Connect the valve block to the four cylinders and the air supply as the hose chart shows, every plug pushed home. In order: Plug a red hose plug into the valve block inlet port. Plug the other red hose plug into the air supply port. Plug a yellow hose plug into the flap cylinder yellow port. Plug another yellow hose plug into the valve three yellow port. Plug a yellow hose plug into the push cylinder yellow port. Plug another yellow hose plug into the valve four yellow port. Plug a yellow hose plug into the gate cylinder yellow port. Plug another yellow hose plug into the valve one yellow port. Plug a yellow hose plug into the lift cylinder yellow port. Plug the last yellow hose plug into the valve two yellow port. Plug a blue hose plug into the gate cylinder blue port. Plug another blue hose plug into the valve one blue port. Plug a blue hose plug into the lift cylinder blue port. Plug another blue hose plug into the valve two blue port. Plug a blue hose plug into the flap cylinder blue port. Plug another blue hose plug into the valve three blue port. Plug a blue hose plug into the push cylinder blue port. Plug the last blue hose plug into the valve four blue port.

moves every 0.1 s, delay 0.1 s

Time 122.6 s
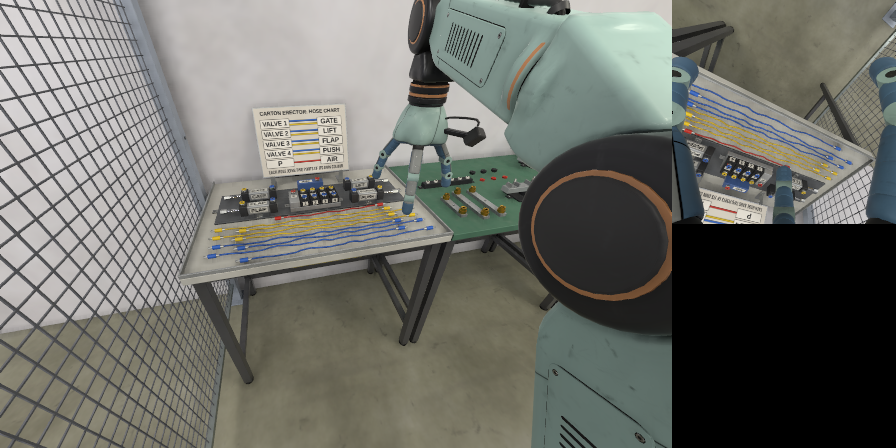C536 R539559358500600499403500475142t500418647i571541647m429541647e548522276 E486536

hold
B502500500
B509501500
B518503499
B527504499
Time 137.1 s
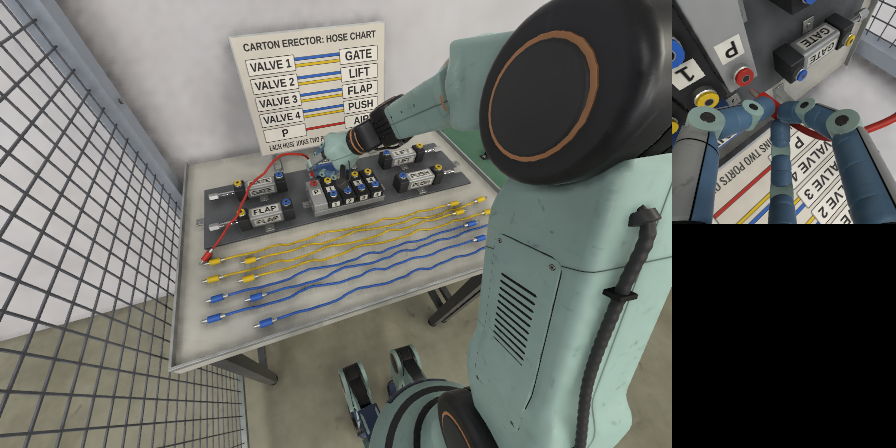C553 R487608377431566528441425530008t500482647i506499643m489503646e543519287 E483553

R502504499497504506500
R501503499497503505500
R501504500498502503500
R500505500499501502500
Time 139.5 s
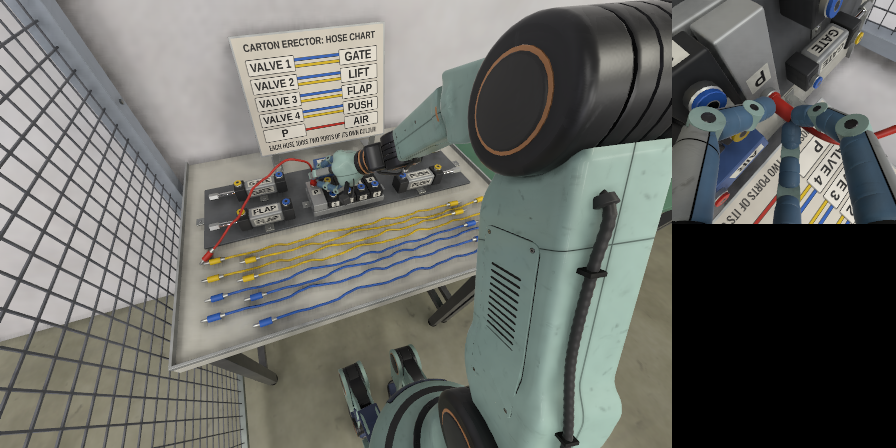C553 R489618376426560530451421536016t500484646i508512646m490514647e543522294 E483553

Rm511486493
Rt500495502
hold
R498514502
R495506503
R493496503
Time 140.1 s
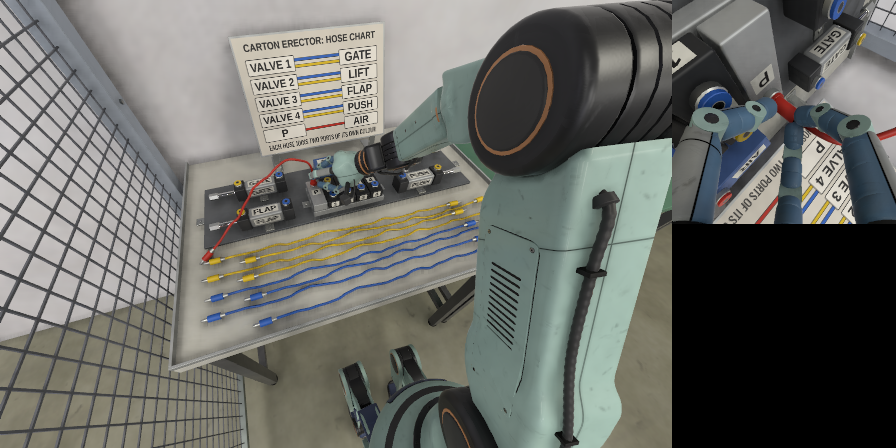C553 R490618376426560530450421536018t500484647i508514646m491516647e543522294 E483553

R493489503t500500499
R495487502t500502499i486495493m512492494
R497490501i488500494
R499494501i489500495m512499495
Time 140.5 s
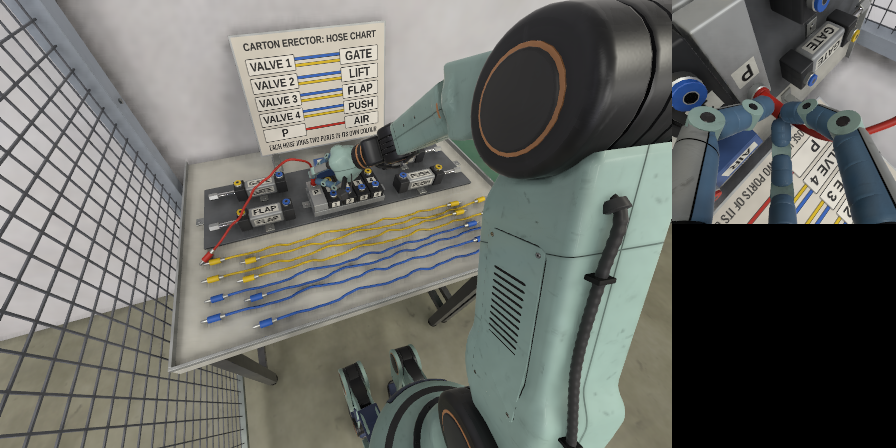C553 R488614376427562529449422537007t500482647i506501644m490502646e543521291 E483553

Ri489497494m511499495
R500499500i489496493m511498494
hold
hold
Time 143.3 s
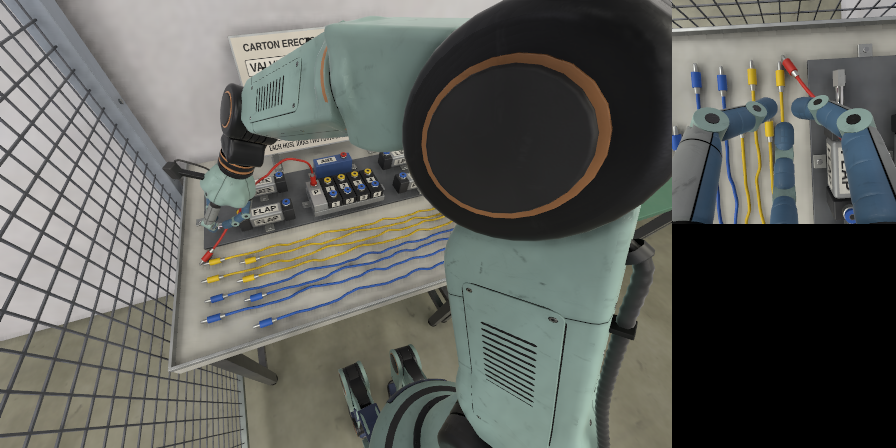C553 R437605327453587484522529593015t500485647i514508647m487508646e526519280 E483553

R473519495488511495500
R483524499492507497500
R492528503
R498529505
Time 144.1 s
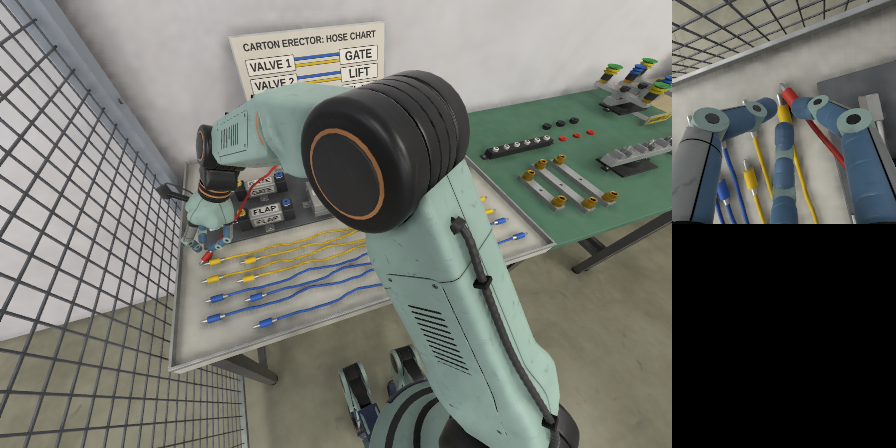C553 R425624326458587475542543580015t500485647i514508647m487508646e511532290 E483553

hold
hold
R499505497503501499500
R498510495506503497500
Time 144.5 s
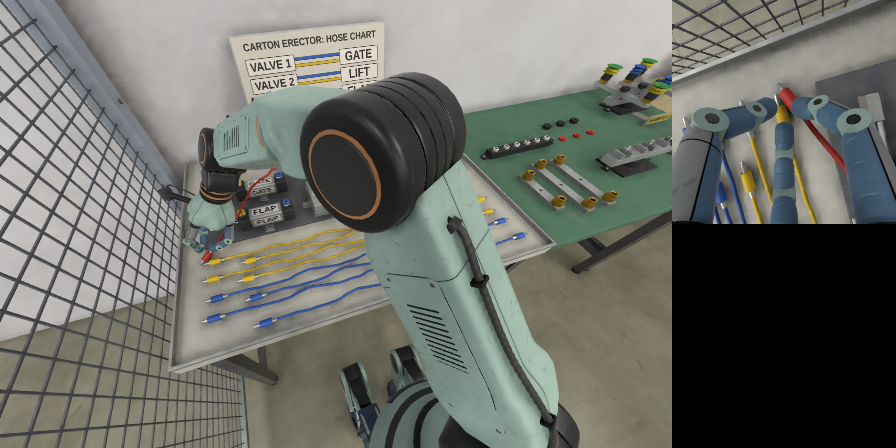C553 R425625326458587476542542580015t500485647i514508647m487508646e511532290 E483553

R498512495506503496500
R498510498505502497500
R499509501
R501507503501501500500
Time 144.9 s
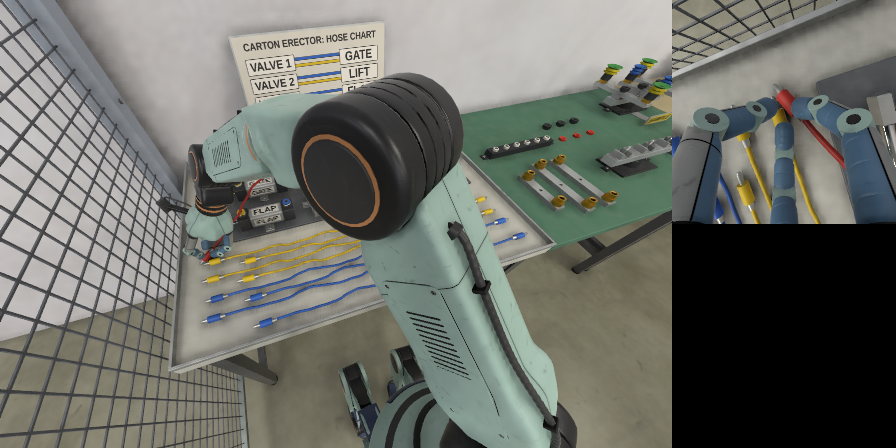C553 R424630324461591484547534582015t500485647i514508647m487508646e510531288 E483553

R501506504
R501505503
hold
R500501500
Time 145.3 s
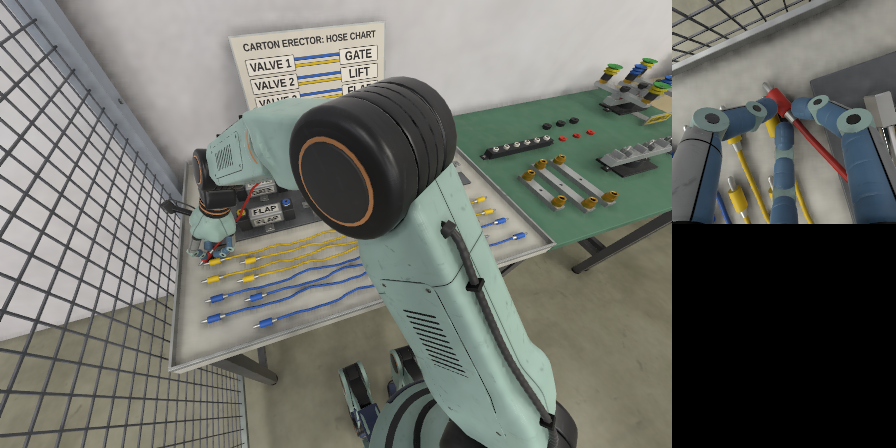C553 R425632326461591485547534581015t500485647i514508647m487508646e509532289 E483553

hold
hold
hold
hold
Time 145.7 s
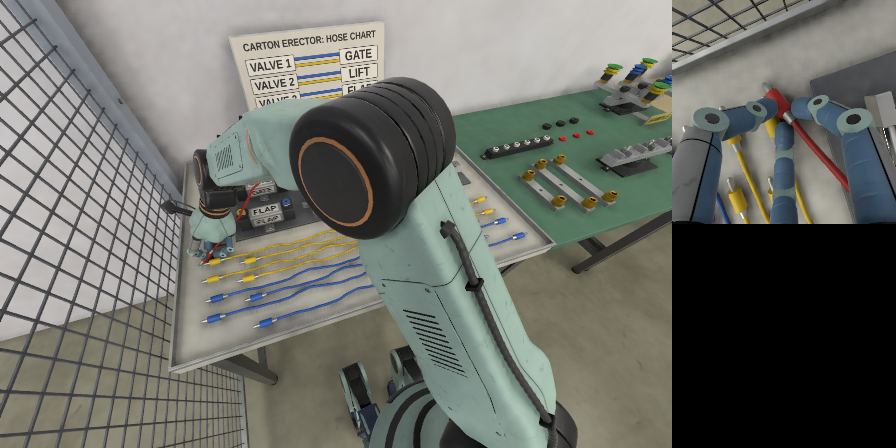C553 R424633326461591485547534581015t500485647i514508647m487508646e509532289 E483553

Rt500498500i486491493m514491494
hold
Ri485492492m514492493
Ri482494490m517494490
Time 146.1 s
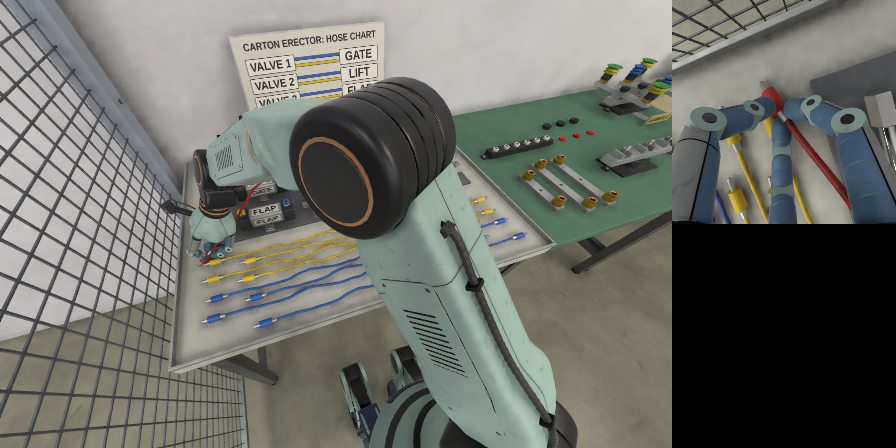C553 R424633326461591485547534581010t500482647i511502645m490502645e509532289 E483553

Rt500501499i483496491
Rt500502498m517496491
Rt500504498m517497491
Rt500505498
Rt500505498
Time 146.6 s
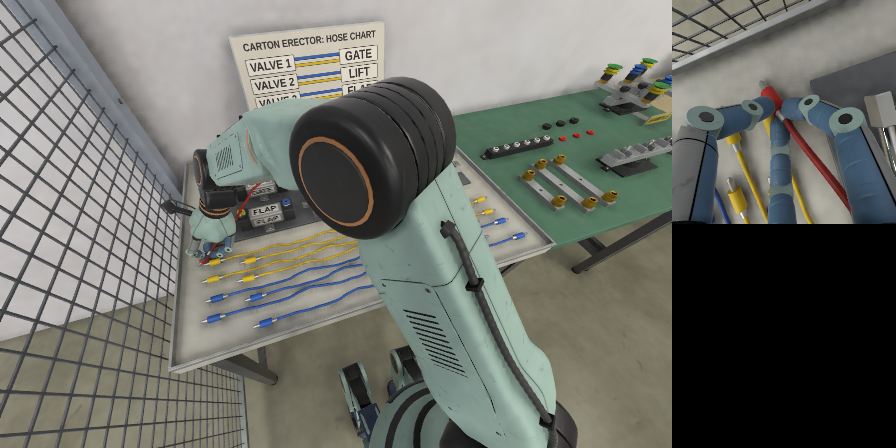C553 R424632326461591485547534581009t500483646i510501645m491501645e509532289 E483553

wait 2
R500495500
R501489501
R504482503502498500500
R509476508504495501500
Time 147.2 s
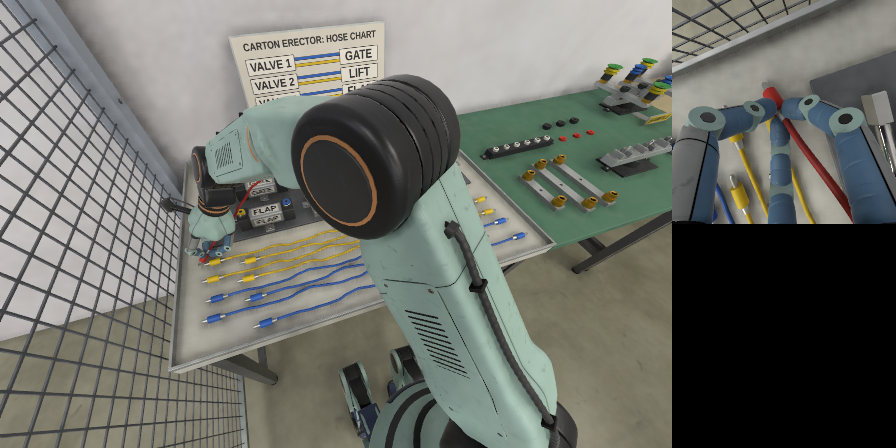C553 R425630326461591485547534581007t500484645i510501645m491501645e510532288 E483553

R517469516508490503500
R525466523511485504500
R532463529514481505500
R536464532516480505500
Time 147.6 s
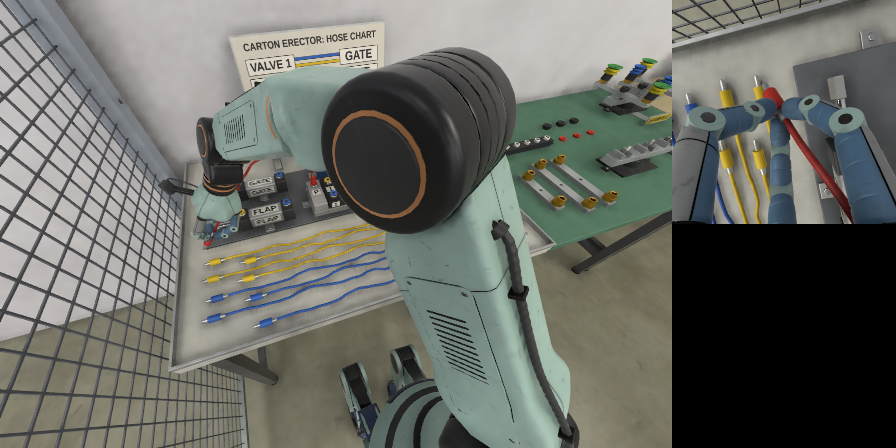C553 R431618332459590490534526591007t500484645i510501645m491501645e517526286 E483553

R539468534517480505500
R541474536517479505500
R542483538517479504500
R544491541518479503500
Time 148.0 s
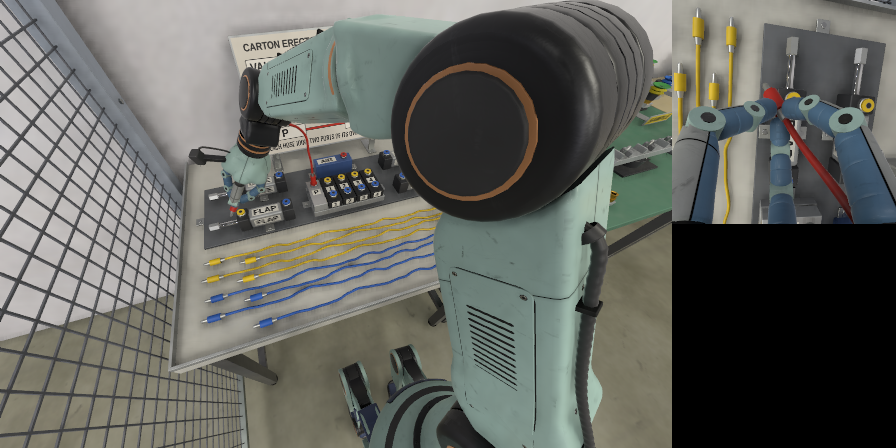C553 R448604347453588498502504600007t500484645i510501645m491501645e528520284 E483553

R545497541519480502500
R546498542520480502500
R545499541519480501500
R545499541519481501500
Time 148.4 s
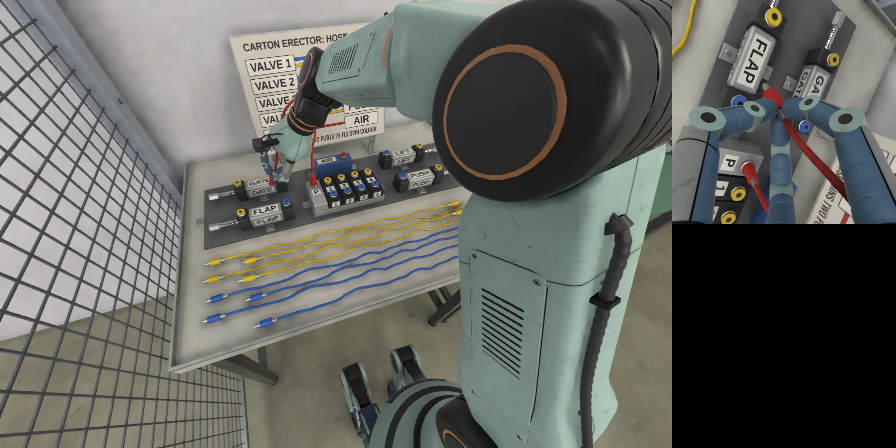C553 R467601366448585507472476593007t500484645i510501645m491501645e535520287 E483553

R545499542520481501500
R546499542520481500500
R547499542521482499500
R545499541521482498500
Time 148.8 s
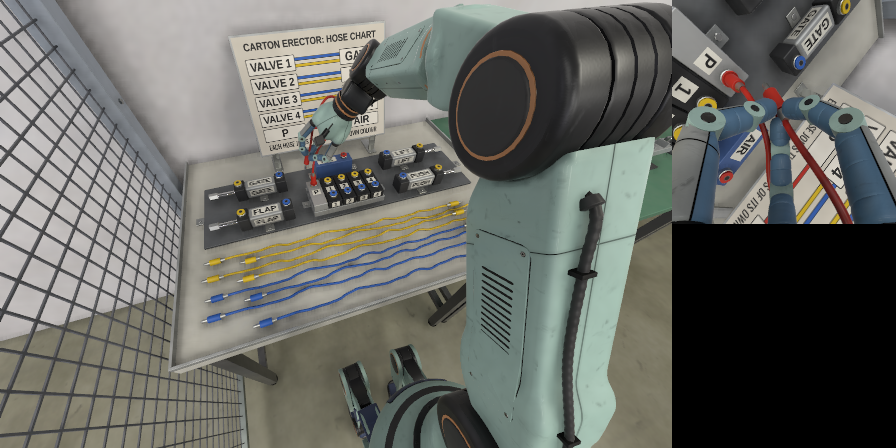C553 R487600384443581515449451570007t500484645i510501645m491501645e541523294 E483553

R544500540521483498500
R540502538519484499500
R529507531515488499500
R518512523511491499500
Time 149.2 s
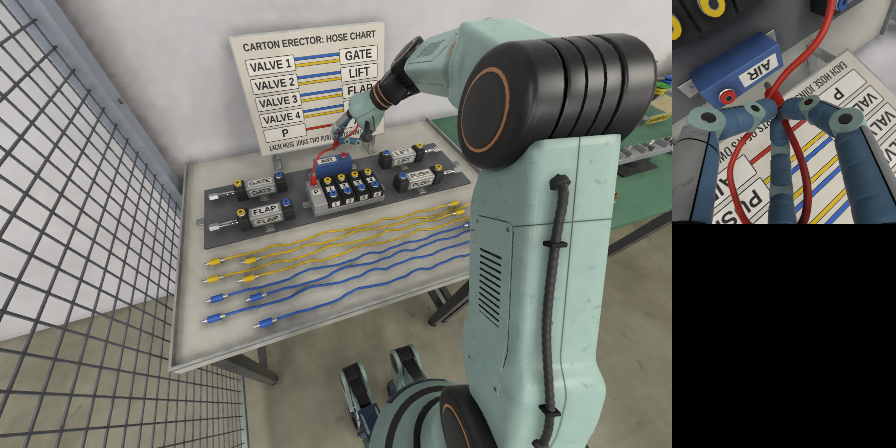C553 R506600402439576523434435538007t500485645i510501645m491501645e547530303 E483553

R506513513506496499500
R498512506502499500500
R497508502501500500500
hold
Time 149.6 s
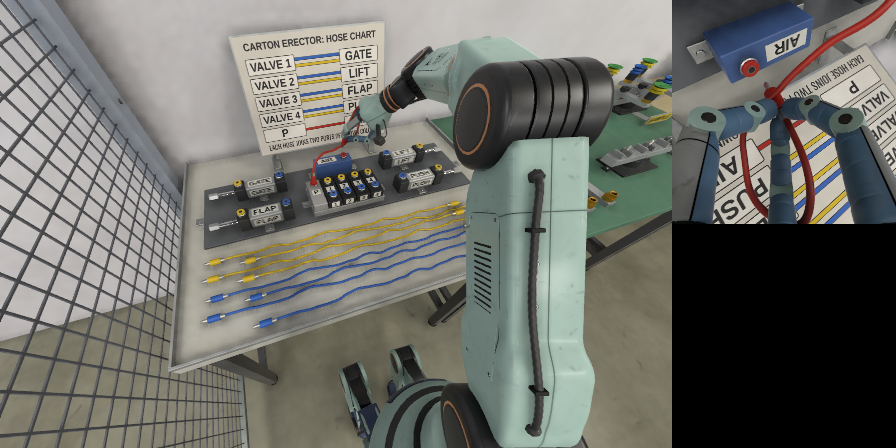C553 R510605409437574525431433525007t500485645i510501645m491501645e549535309 E483553

hold
hold
hold
R499501500499500497500
R498502500498499494500
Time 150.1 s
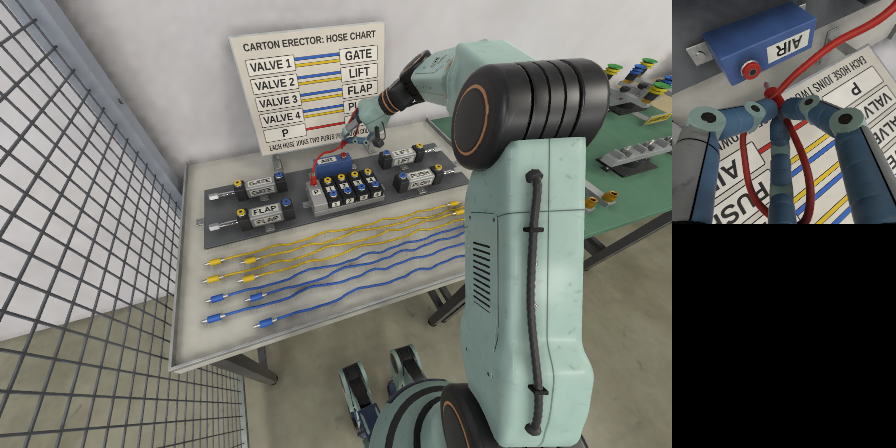C553 R510606409437574525431433525007t500485645i510501645m491501645e549535309 E483553

R497502500497499492500
R498502501497499491500
R498502501498499491500
R498502500498499492500
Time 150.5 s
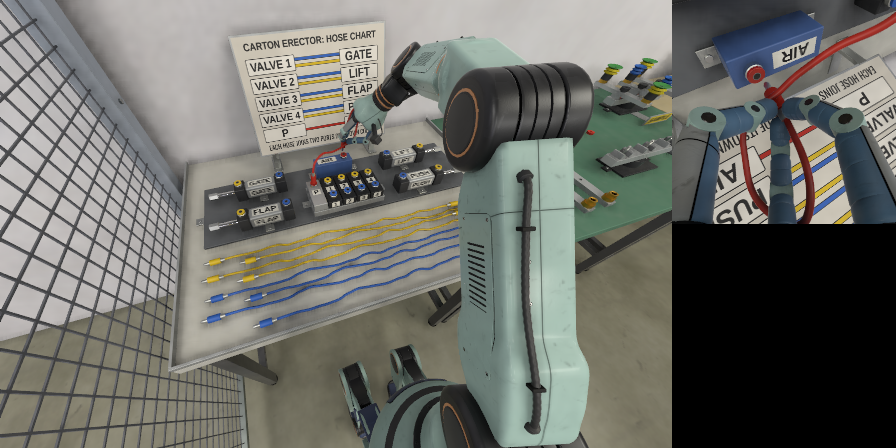C553 R509607409446581522423442526007t500485645i510501645m491501645e547537310 E483553

R498503500498499493500
R498504501498500494500
R499505501
R500505500500500499500
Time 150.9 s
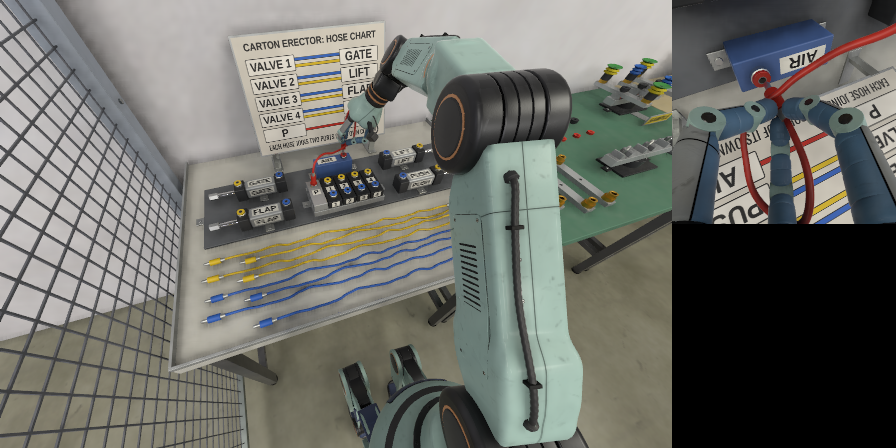C553 R508608409454587518417451527007t500485645i510501645m491501645e544539312 E483553

R501506499
R501505500
R501505500
R501506500
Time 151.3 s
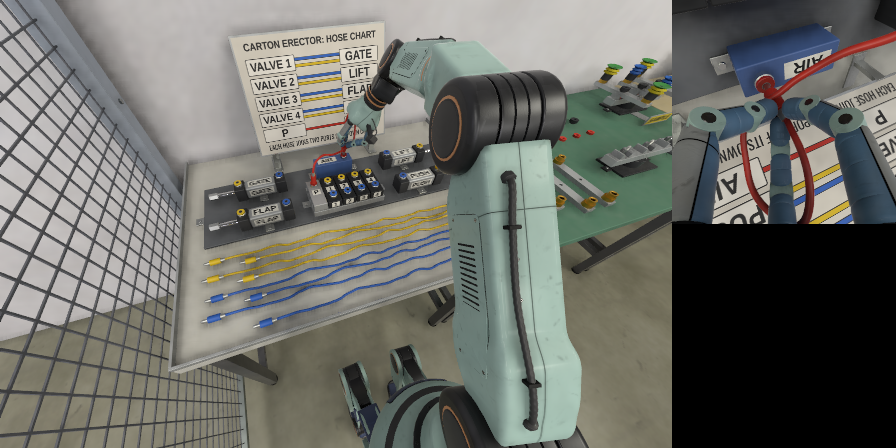C553 R508610409455587518417451527007t500485645i510501645m491501645e544539312 E483553

R501507500
R501508500
R501508500
hold
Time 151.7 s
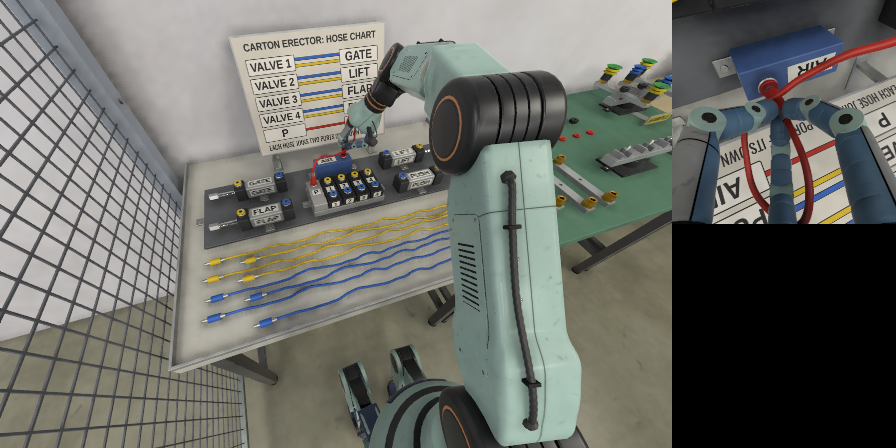C553 R509612409455587519417451527006t500486645i510502645m491501645e544539312 E483553

hold
hold
R500507501
R500511501
R501514500
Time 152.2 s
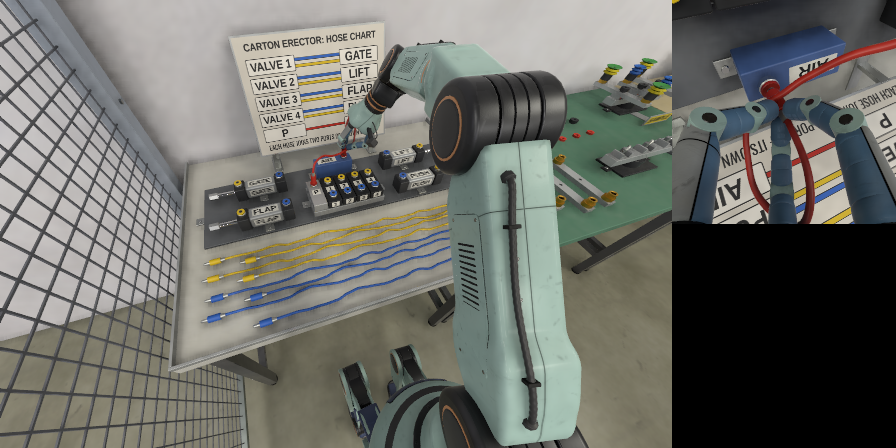C553 R509613409455587519417451527006t500486645i510502645m491502645e544539313 E483553

R502516500t500495503
R502518500t500491505
R502519500t500493504
R503521499t500498501i486494493m514495493
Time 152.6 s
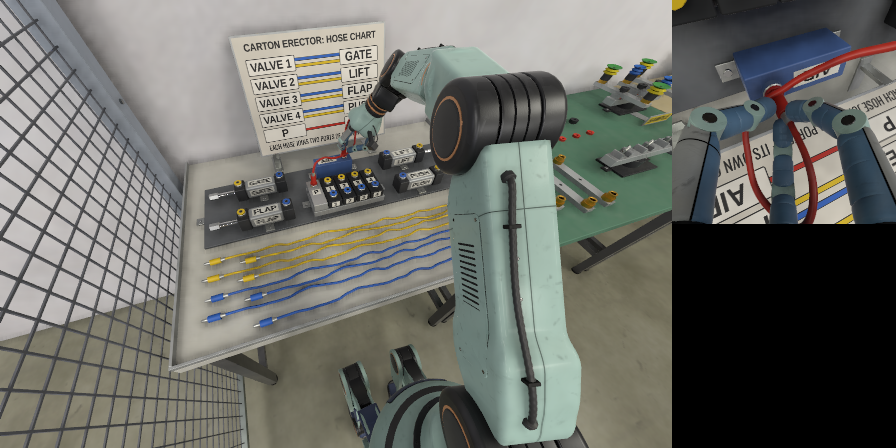C553 R509614409454587520417450527010t500482647i509505645m491505645e544539313 E483553

R502523500t500500499
R501522500t500501499
hold
hold
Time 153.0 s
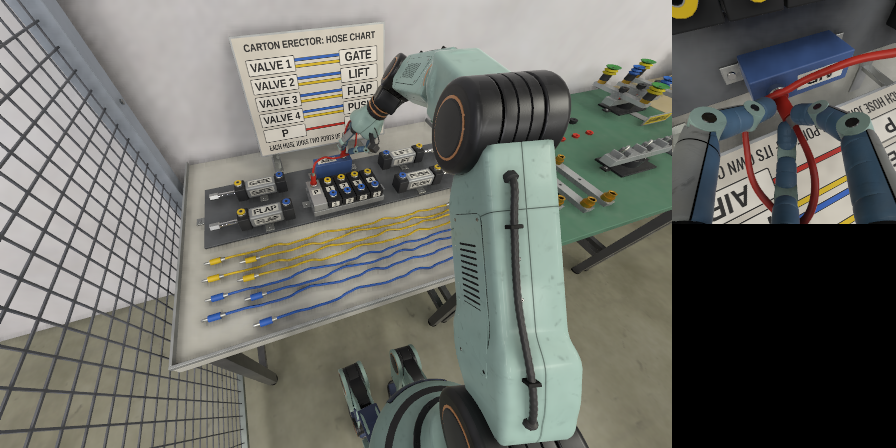C553 R510615409454586520418450526013t500484646i509510645m490510645e545539313 E483553

R499521501
R499519501
R497511502
R494501503
R494494503
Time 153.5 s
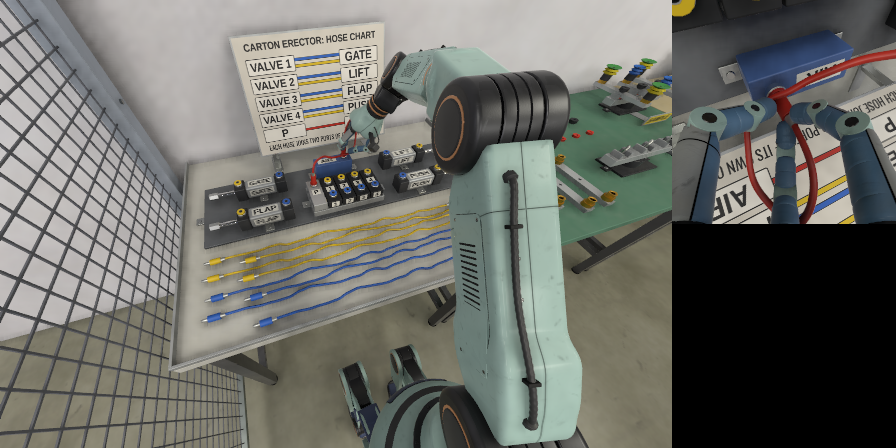C553 R510615409454587519417450527011t500484646i509508645m490507645e545539313 E483553

R496490502m514495493
R498491501i487497494m512498494
Ri488499494m511499495
Ri489498495
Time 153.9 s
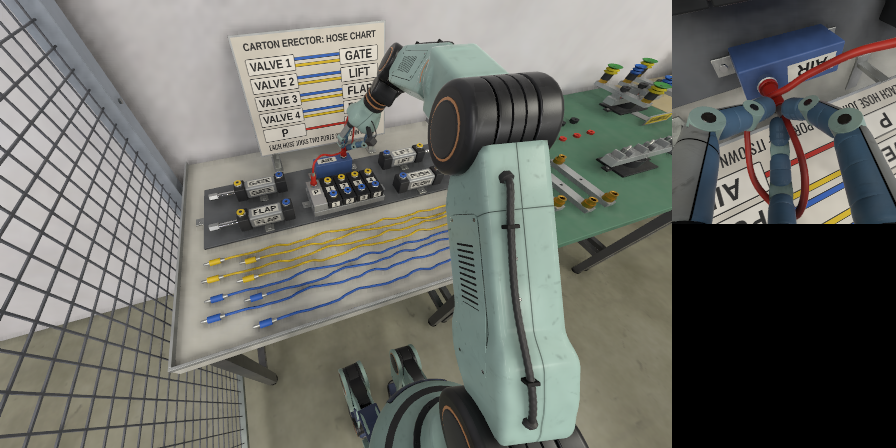C553 R508612409455587518417452527008t500483647i509501645m491500645e544540312 E483553

Rm511498495
Ri490497495m510498495
hold
Ri490497495m510498495
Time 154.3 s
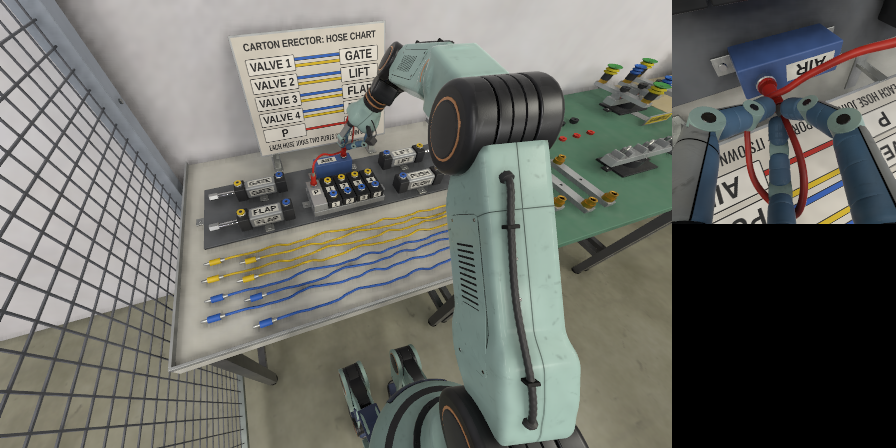C553 R508612409455587518417452527008t500483647i509500645m491499645e544540312 E483553

Ri491496495m510497495
R501499499t500502500i506508502m494508502
R502497499i507509502m493509502
R504494498t500503500i506510502m493510502
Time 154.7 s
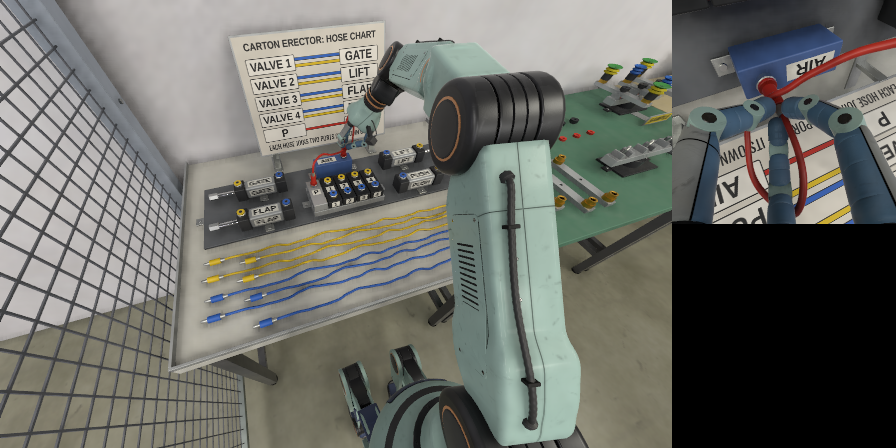C553 R508611409455587518417452527011t500484647i511503646m488502646e544539312 E483553

R507491497i502504501m496509501
R511486496i499500500
R515480494m499505500
R518471493t500499500m501503500
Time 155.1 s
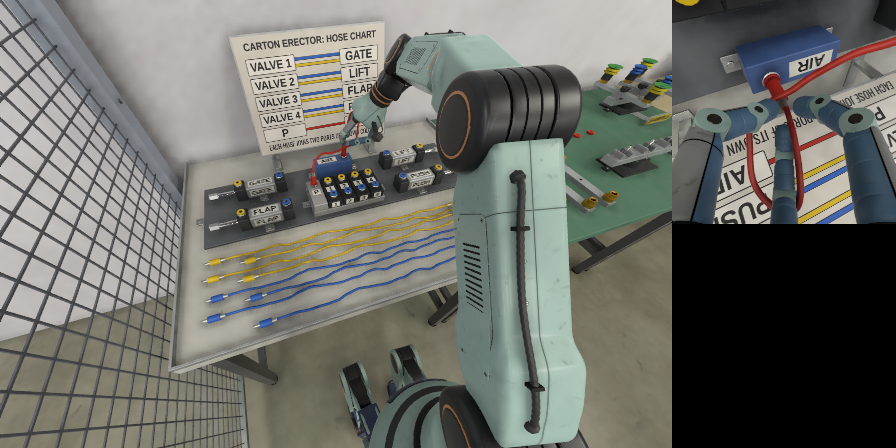C553 R512607407455588518417452527017t500487646i515509647m483510647e545537310 E483553

R521460492t500498501i499499500
R522452492501500500500i499500500m500503501
R519455492t500499500m501497500
R515461494
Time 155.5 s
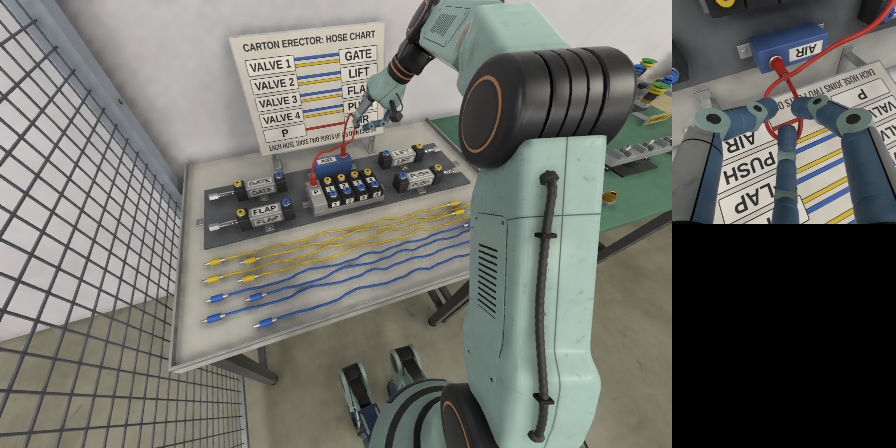C553 R520590404455587519417452527017t500485647i514508647m485512647e548532306 E483553

R513469495m501496500
R508480497m501498500
R503492499
R500499500m501500499
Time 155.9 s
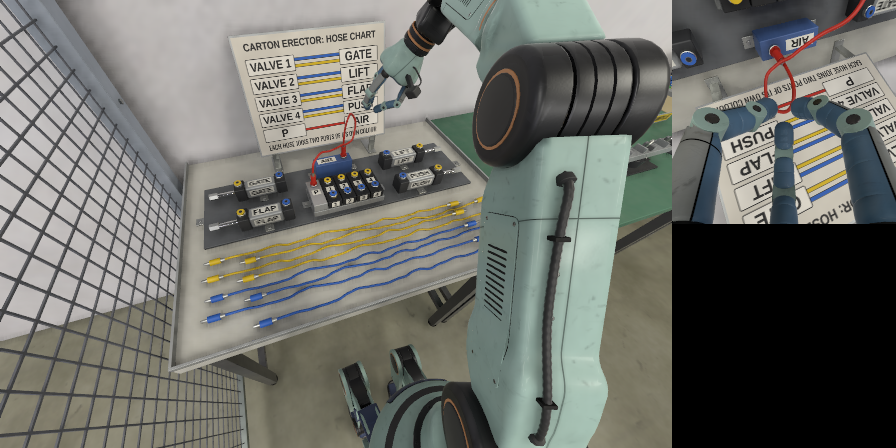C553 R525578402455588519417452527015t500485647i513508647m486508647e551530304 E483553

hold
hold
R501496490497504501500
R502491478493508503500
R503485464490513505500
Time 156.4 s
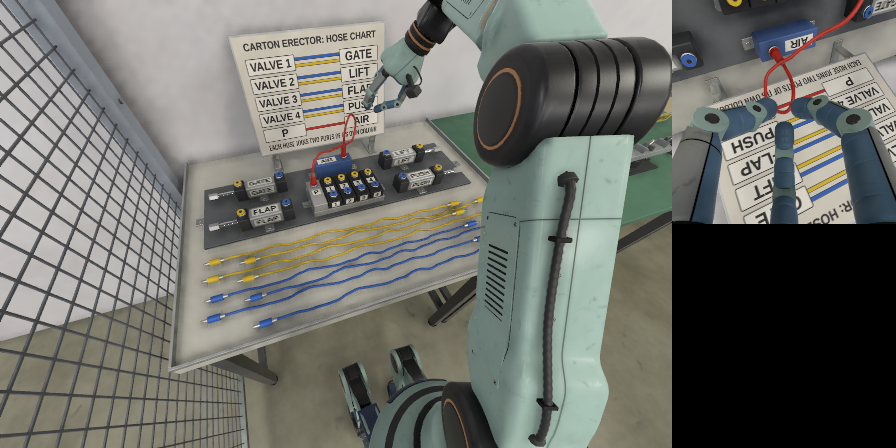C553 R525578400455588518418452530015t500485647i513508647m487508646e551529302 E483553

R503482456487517506500
R501479450485519506500
R500479447483520507500
R496481446483520507500
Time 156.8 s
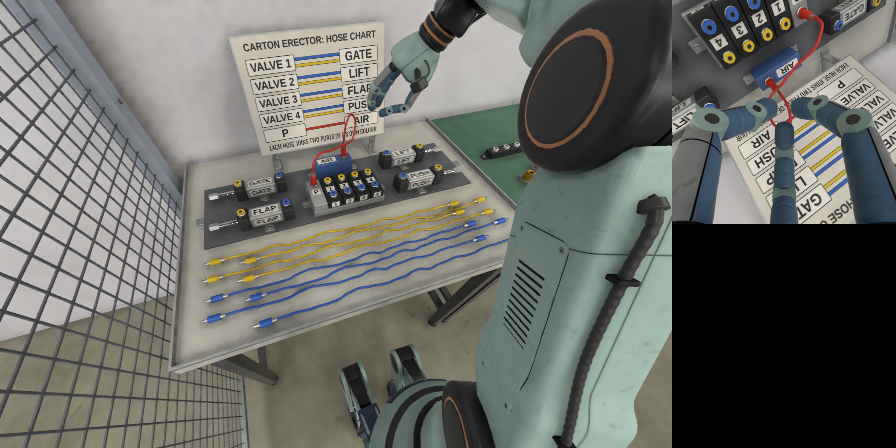C553 R526570383452587514432453556015t500485647i513508647m487508646e551518287 E483553

R490484447482519506500
R481488450482519505500
R473492454482520505500
R464498458481519505500
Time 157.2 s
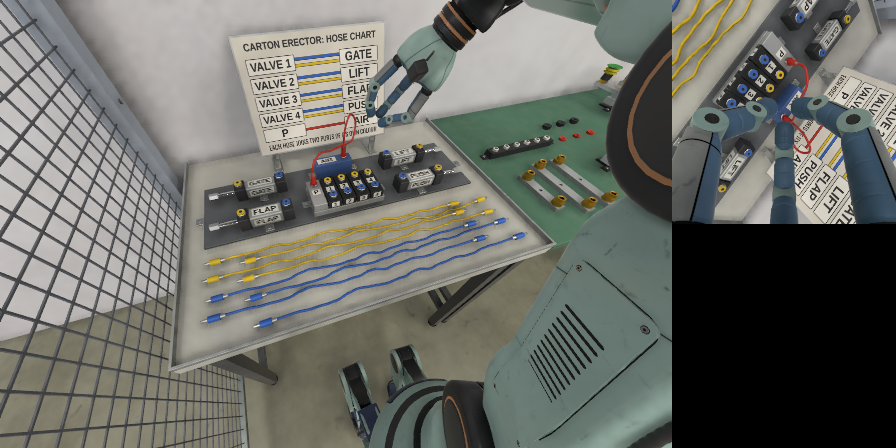C553 R522563360447584508457466584015t500485647i513508647m487508646e549510268 E483553

R458503464481519505500
R453507471481519504500
R451510476481518504500
R448513481481518504500
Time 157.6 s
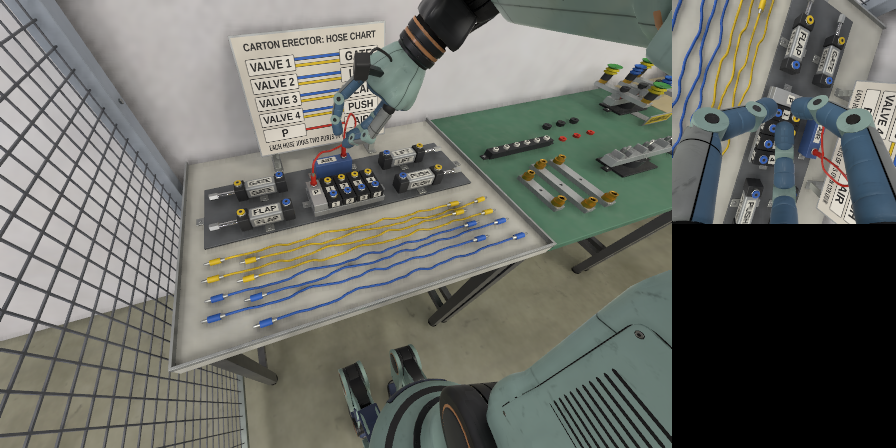C553 R504564344443582501486489598015t500485647i513508647m487508646e549507256 E483553

R447516484481519503500
R446519486480519503500
R448522487480518503500
R450525488481518502500
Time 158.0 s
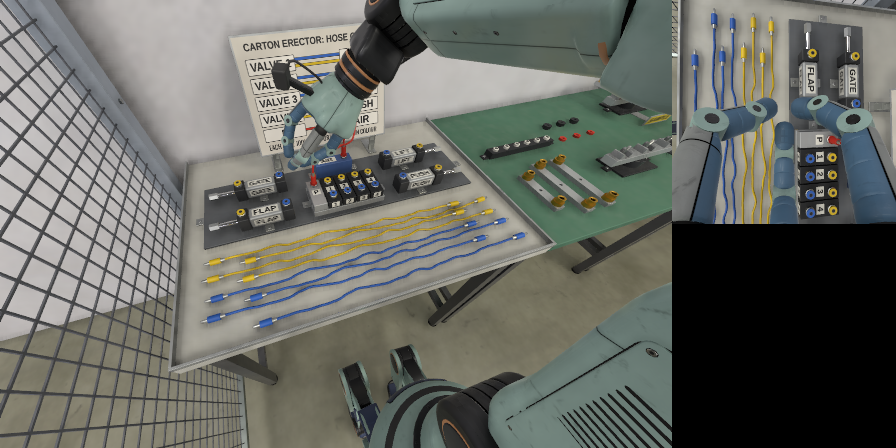C553 R482571336440580495514518597015t500485647i513508647m487508646e549508258 E483553

R450528488480518502500
R454532489480518502500
R457537491480518501500
R461541492480517501500
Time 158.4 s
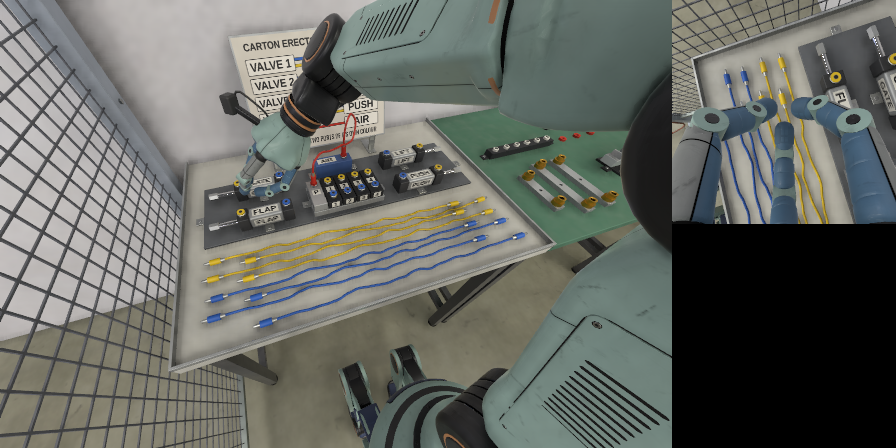C553 R461583330436576488539545581015t500485647i513508647m487508646e544510266 E483553

R465545493480517500500
R469549495479517499500
R472551496480516499500
R476551497482515499500
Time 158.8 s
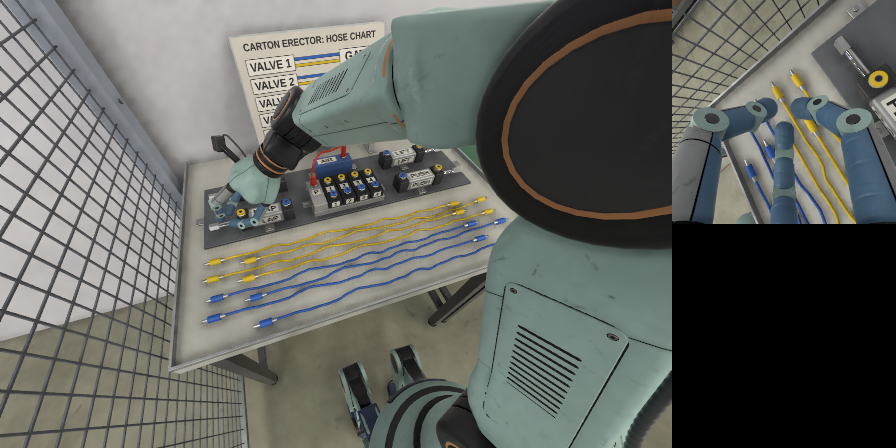C553 R446602327434572482557565551015t500485647i513508647m487508646e535515277 E483553

R479549496484513499500
R482543497489509500500
R486536497494505500500
R490527497
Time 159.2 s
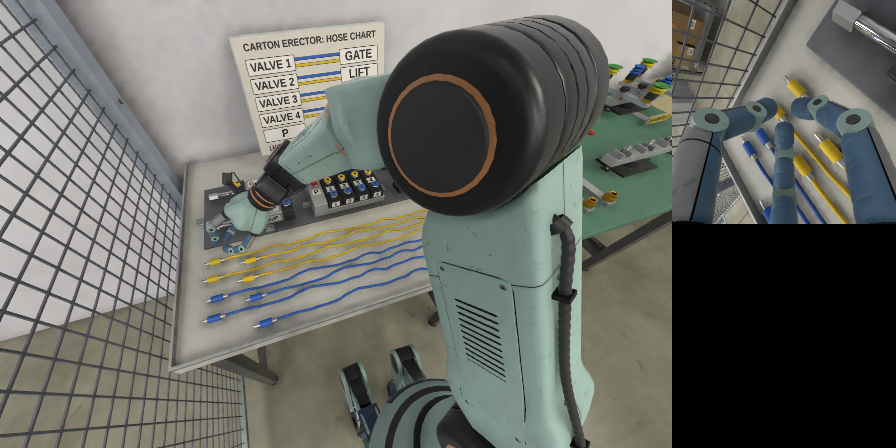C553 R437622325431569478565572524015t500485647i513508647m487508646e524524287 E483553

R493519498
R496509499
R499503500
hold
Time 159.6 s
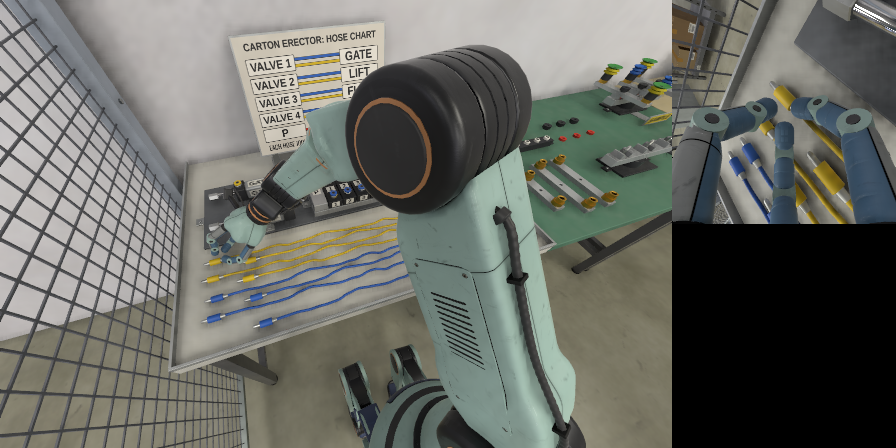C553 R433630324431569477565573521015t500485647i513508647m487508646e520528291 E483553

hold
R497502499500499500500
R494505497500498500500
R495507497499498500500
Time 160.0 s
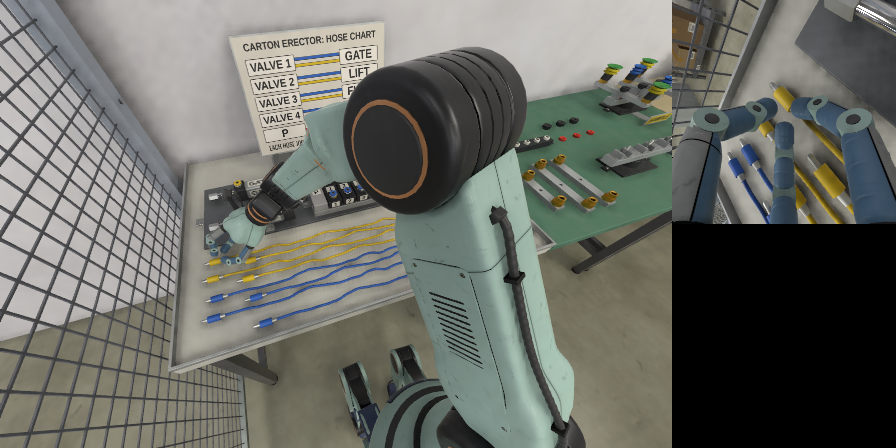C553 R433631324431569477565573522015t500485647i513508647m487508646e520528291 E483553

R497507498
R499506499
R499506500
R500506500
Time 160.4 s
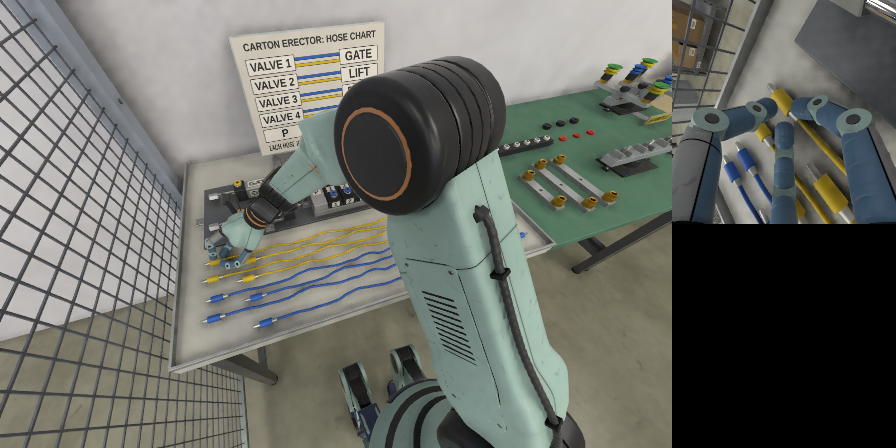C553 R431634323431568475565573522015t500485647i513508647m487508646e518530293 E483553

R500506500
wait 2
Rm499501501
hold
Rt500498500i491496498m509495498
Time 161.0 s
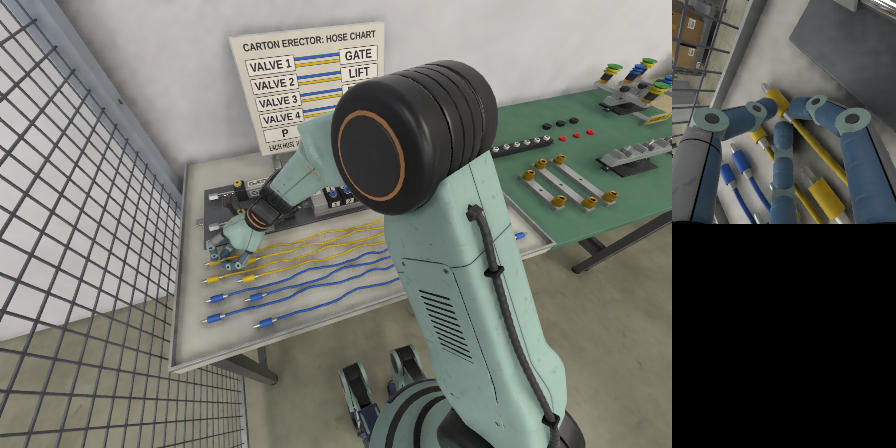C553 R431636323431568476565573522014t500485647i513506646m487507646e517531293 E483553

Ri484492492m515492493
hold
Ri488497493m512497493
Ri488500495m511500495
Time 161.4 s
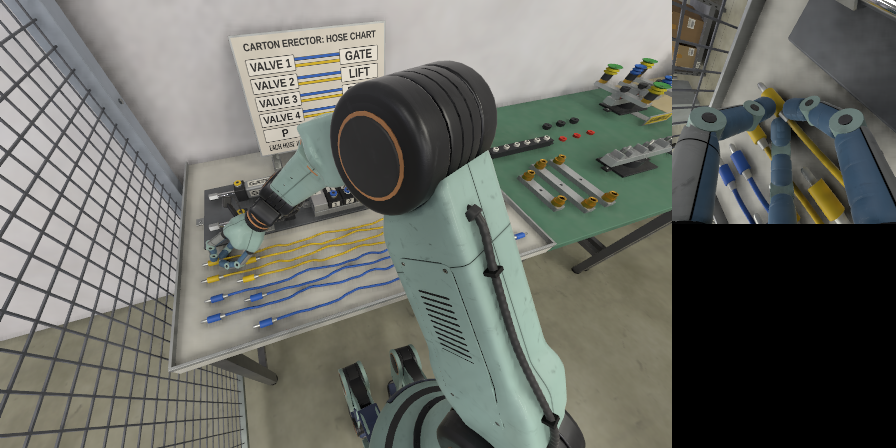C553 R431636323431568475565573522009t500483647i510502645m490501645e517531293 E483553

hold
hold
hold
hold
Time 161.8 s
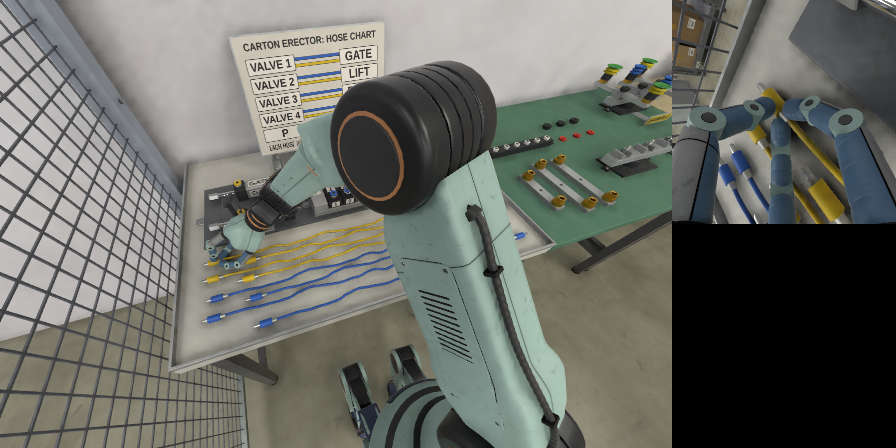C553 R431636323431568475565573522009t500483647i510502645m490502645e517531293 E483553

hold
R500495500
R500489500501499500500
R500482501503499499500
R500476502505499496500
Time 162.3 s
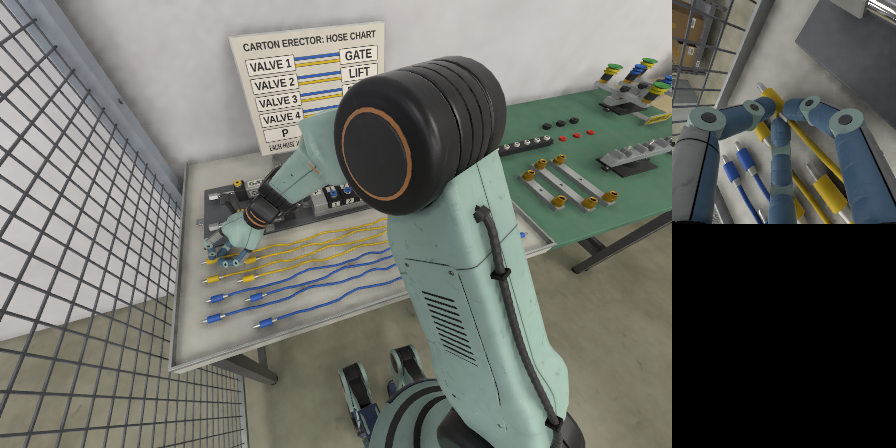C553 R431633323432569476565573524009t500483647i510502646m490502645e518530293 E483553

R501470503509498492500
R501467505514497489500
R501464507518496486500
R501462508521495484500
